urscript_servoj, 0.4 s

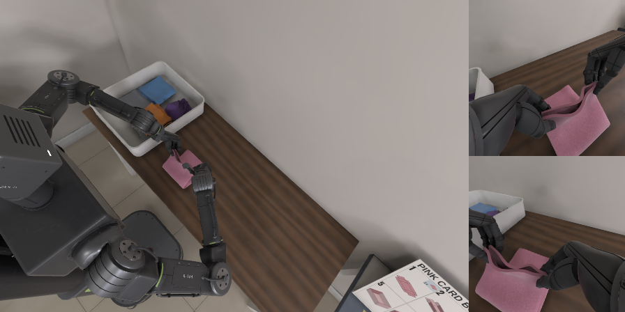R joints 29 39 -51 119 42 -65 70, 435 -40 894, -23 54 -81, 97 7 -23, 2, tips 12 27 106, 19 42 105, 3 42 106, -11 38 103, -24 40 92. L joints 57 52 -83 120 50 -51 78, 427 75 894, -27 -44 -85, -96 14 23, 3, tips 12 -31 104, 18 -46 105, 4 -46 105, -10 -42 103, -23 -43 92. Torso joints 759. Base. Camera 188 -357 1828, 40 24 -89, 70 -70 13
servoj([0.5063, 0.6773, -0.8816, 2.0717, 0.7332, -1.1418, 1.2194]) # right
rq_move(248) # right
set_thumb([0.012, 0.027, 0.106]) # right
set_index([0.019, 0.042, 0.105]) # right
set_middle([0.003, 0.042, 0.106]) # right
set_ring([-0.011, 0.038, 0.103]) # right
set_little([-0.024, 0.040, 0.092]) # right
servoj([1.0023, 0.9153, -1.4552, 2.1013, 0.8724, -0.8842, 1.3593]) # left
rq_move(246) # left
set_thumb([0.012, -0.031, 0.104]) # left
set_index([0.018, -0.046, 0.105]) # left
set_middle([0.004, -0.046, 0.105]) # left
set_ring([-0.010, -0.042, 0.103]) # left
set_little([-0.023, -0.043, 0.092]) # left
set_torso([0.759])
set_base([0.000, 0.000, 0.0000])

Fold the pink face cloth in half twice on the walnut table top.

servoj([0.5839, 0.5861, -0.8896, 1.8182, 0.9068, -1.1761, 1.1799]) # right
rq_move(255) # right
set_thumb([0.013, 0.045, 0.102]) # right
set_index([0.017, 0.035, 0.102]) # right
set_middle([0.004, 0.038, 0.105]) # right
set_little([-0.023, 0.040, 0.092]) # right
servoj([1.0406, 0.8014, -1.4690, 1.8293, 1.1797, -0.9021, 1.1819]) # left
rq_move(255) # left
set_thumb([0.014, -0.045, 0.099]) # left
set_index([0.017, -0.040, 0.102]) # left
set_middle([0.004, -0.043, 0.104]) # left
